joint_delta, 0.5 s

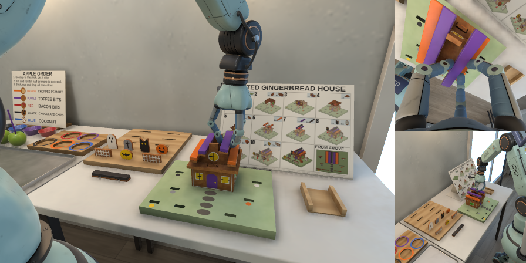R joints 30 25 105 10 46 52, 407 -223 152, 0 7 -100, 2 -100 -7, 26, tips 0 -22 147, 18 11 146, -17 11 146. Torso joints 284. Base. Camera -130 -293 373, 90 27 -34, 28 -96 -2

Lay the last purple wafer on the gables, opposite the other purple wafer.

R496497512505486504485t500506498i497497499m502496499
